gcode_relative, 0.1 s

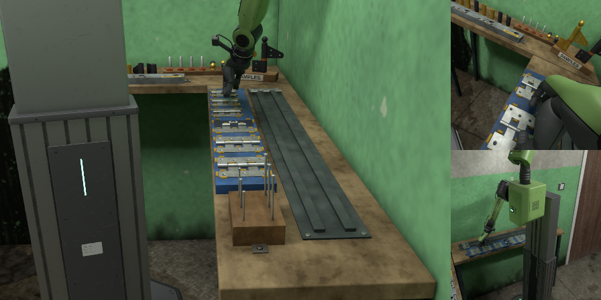R 135 -419 33, -5 24 -97, 97 -23 -10, 29, tips 16 17 107, 16 77 108, 6 44 74, -10 41 66. Base. Camera -1171 -32 406, 89 -27 -37, -29 -96 0

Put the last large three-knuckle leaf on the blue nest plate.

G91 G1 X-4.0 Y-6.8 Z4.4 A1.7 B-0.1 C0.4 S24.0
M100 (index) 0.0 -1.5 0.0
